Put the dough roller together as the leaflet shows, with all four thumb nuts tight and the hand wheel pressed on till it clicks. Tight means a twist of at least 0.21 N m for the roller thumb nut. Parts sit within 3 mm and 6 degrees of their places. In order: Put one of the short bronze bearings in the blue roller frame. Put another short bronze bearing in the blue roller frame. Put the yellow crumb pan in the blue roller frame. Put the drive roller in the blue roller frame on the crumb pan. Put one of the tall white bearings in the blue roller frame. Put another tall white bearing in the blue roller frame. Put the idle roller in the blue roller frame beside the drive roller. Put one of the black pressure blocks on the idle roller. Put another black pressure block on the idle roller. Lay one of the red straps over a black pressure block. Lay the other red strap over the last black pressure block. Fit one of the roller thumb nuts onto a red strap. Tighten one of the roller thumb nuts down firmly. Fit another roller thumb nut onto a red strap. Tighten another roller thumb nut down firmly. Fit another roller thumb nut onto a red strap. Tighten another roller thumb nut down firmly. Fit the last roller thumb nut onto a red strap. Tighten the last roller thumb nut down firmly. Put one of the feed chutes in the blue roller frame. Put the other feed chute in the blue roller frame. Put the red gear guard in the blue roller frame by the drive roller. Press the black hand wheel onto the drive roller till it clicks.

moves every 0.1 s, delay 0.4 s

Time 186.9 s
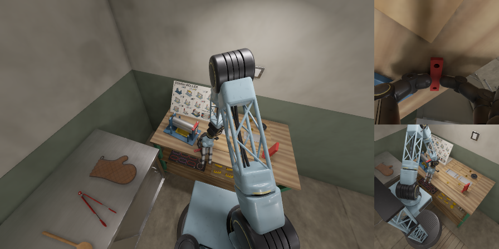C552 R527726366469594486527494404012t500479658i530621661m500515660r470620661e537551343 E517552

R501487499i500493504r500493504
R501476499
R501462500i500494503r500495503
R501449500i500494503r500495503
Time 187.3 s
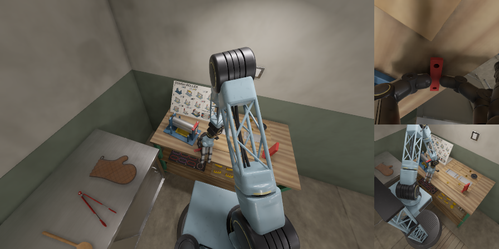C552 R527724366469594486527494404012t500479658i530611668m500515660r470611668e536550342 E517552

R500440500499499500500
R500435501499496500500
R494437508500492500500
R483443520500488500500
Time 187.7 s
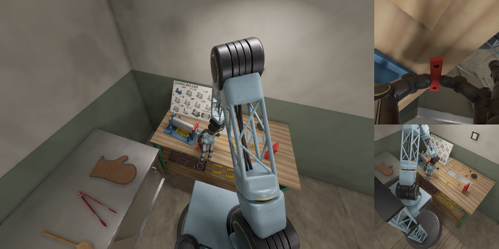C552 R527711366469594486526495404012t500479658i530603672m500515660r470603672e536541335 E517552

R471454531500485500500
R462467540501482501500e473509501
R457477545501481501500
R454485548501483501500
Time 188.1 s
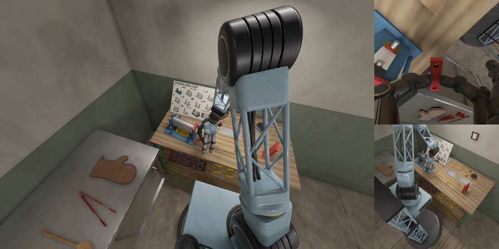C552 R524684368470594485534495406012t500479658i530600673m500515660r470601674e534525316 E517552

R453491549501484501500
R453494549501485501500
R454496548501485502500
R455498547501484502500
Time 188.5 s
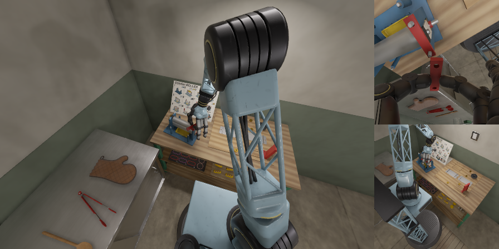C552 R508670385475594478557496418012t500479658i530600673m500515660r470601674e528525313 E517552

R457503544502483502500
R460512540502485502500
R468518532501489502500
R483522519501493502500
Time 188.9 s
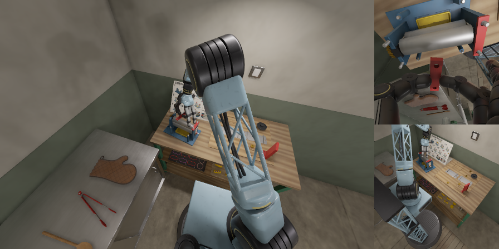C552 R488667406479594473574497433012t500479658i530600673m500515660r470601674e519538324 E517552

R495520507
R501513500501499502500
R502506499501500501500
hold
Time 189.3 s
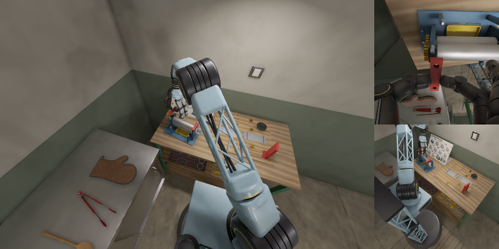C552 R473672422484594470586498449012t500479658i530600673m500515660r470601674e512556337 E517552

hold
hold
hold
hold
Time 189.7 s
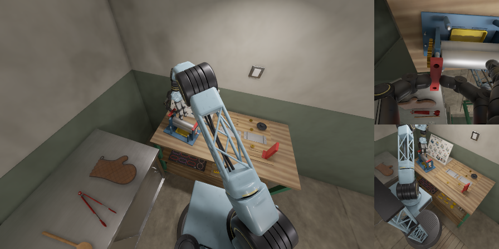C552 R472677423484594471587500451012t500479658i530600673m500515660r470601674e511561340 E517552

hold
R501499499
hold
hold
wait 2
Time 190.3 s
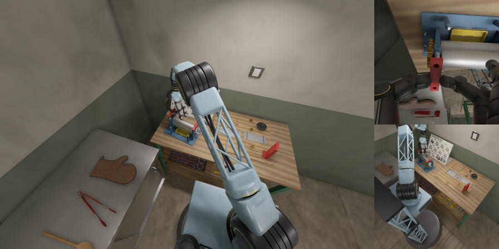C552 R472677423484594471587500451012t500479658i530600673m500515660r470601674e511560340 E517552

R502501498499499498500
R502502497498499497500
R501504498
R501505499
R502506499
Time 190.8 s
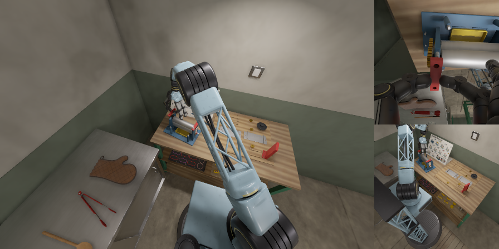C552 R472676423484594471587500451012t500479658i530600673m500515660r470601674e511560340 E517552

R501506499500499499500
R501506499
R501506499500500500500
R502506499
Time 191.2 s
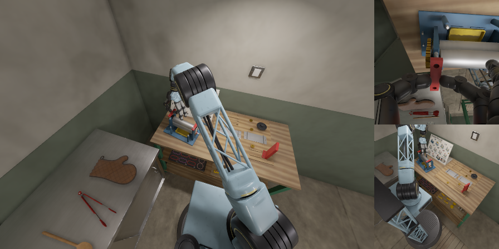C552 R472678422486594469587497452012t500479658i530600673m500515660r470601674e510562340 E517552

R502506499
R501506499
R501506500t500503499m500493496
R501505500
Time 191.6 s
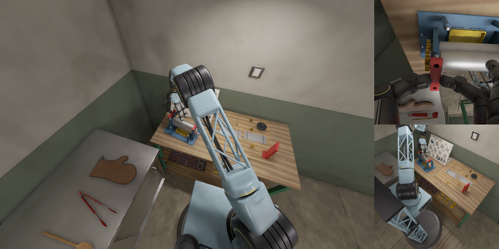C552 R472680422487594469588496452012t500479658i530600673m500515660r470601674e509563341 E517552

R501505499
R502505499
R502505499
hold
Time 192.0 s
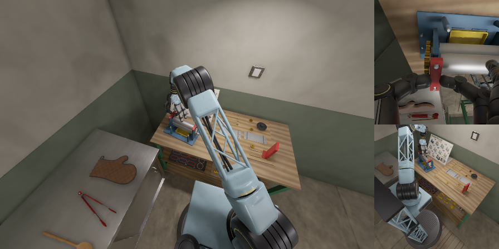C552 R472683422487594469588496452012t500479658i530600673m500515660r470601674e509565342 E517552

R501502499
hold
hold
Rt500503499m500496498
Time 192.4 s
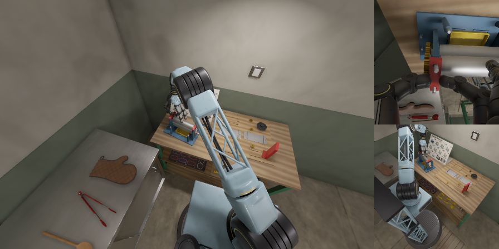C552 R472685422487594469588496452012t500478659i530600673m500514660r470601674e509565342 E517552

R501500500t500501500m500499500
Rt500499500m500501500
R501499499
R501495499t500498500m500501500
R502492499t500497500i500510494m500506500r500510494
R502491500t500494499i500515491m500509500r500516490
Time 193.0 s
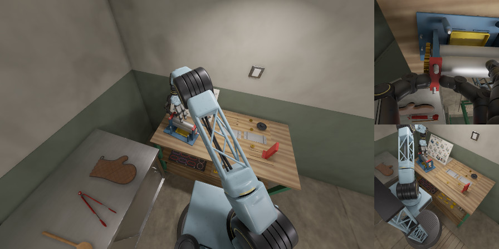C552 R472685422487594469588496452012t500479659i530600673m500514660r470601674e509566342 E517552

R501492500t500491500i500515490m500511500r500516489
R501494500t500494499i500512491m500508500r500514490
R501496499t500497500i500510493r500509493
Rr500506495
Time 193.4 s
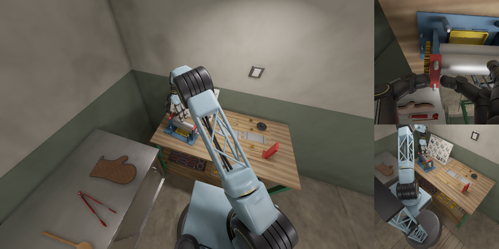C552 R472683422487594469588496452018t500476659i530605671m500518660r470606671e509564342 E517552

Ri500504497
Rr500501499
Ri500501499r500503497
Rm500501500
